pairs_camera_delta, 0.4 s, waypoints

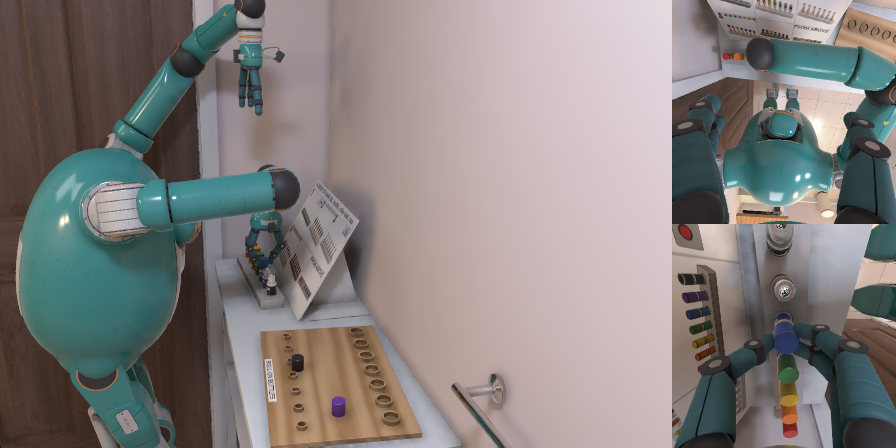R -201 98 1685, -9 95 30, -94 2 -35, 16, tips 0 -17 145, 12 17 146, -12 16 146. L -207 -294 1485, -2 95 32, 33 31 -89, 126, tips 0 75 145, 12 -74 147, -12 -74 147. Base. Camera 723, 3 -95 -32

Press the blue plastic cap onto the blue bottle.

R: position x=-1 y=+11 z=+3 rotation rx=+0.0 ry=+0.0 rz=-0.1 grip=-15 thumb thumb_x=+0 thumb_y=+22 thumb_z=-10 index index_x=+0 index_y=-19 index_z=-8 middle middle_x=+0 middle_y=-17 middle_z=-7 | L: position x=+0 y=+0 z=+0 | base forward=+0 left=+0 turn_left=+0.0
